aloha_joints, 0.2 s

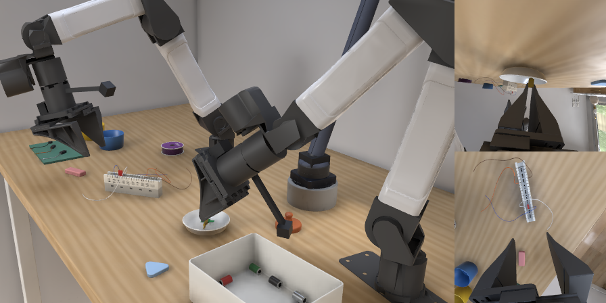R joints -2 28 79 84 82 40, 378 -259 94, -19 14 -97, 68 74 -3, 60. L joints 58 -13 151 -9 93 -2, 244 23 32, 46 -63 -63, 84 55 6, 9. Camera 547 717 420, -42 -84 -33, -90 44 0
[1.018, -0.221, 2.632, -0.159, 1.629, -0.029, 0.12, -0.032, 0.496, 1.376, 1.470, 1.433, 0.700, 0.80]

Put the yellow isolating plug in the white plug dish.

[1.018, -0.220, 2.633, -0.167, 1.629, -0.029, 0.00, -0.032, 0.496, 1.376, 1.470, 1.433, 0.700, 0.79]
